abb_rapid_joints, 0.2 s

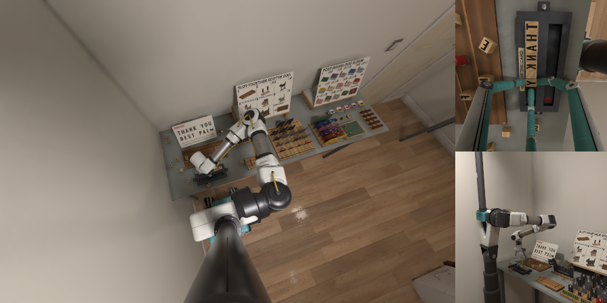R joints 83 15 -122 125 63 -67 -33, 333 53 31, 0 1 -100, -87 49 0, 20, tips 0 -19 199, 16 10 199, -10 6 197. Torso joints 485. Base. Camera 30 -22 1144, 34 -11 -93, -31 -95 0
MoveAbsJ [83.3,15.2,-122.1,125.2,63.3,-67.1,-33.3], vmax, fine, tool0;
g_MoveTo 20.1;
Set_thumb [0.0,-18.8,198.8];
Set_index [15.6,10.0,199.1];
Set_middle [-10.5,5.9,197.0];
Set_torso [484.9];
Set_base [0.0,0.0,0.0];

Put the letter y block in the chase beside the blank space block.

MoveAbsJ [83.3,15.1,-122.0,125.3,63.3,-67.2,-33.3], vmax, fine, tool0;
g_MoveTo 5.5;
Set_thumb [0.0,-18.3,198.8];
Set_index [14.6,8.0,199.1];
Set_middle [-10.4,5.8,197.1];
Set_base [0.1,-0.1,0.0];
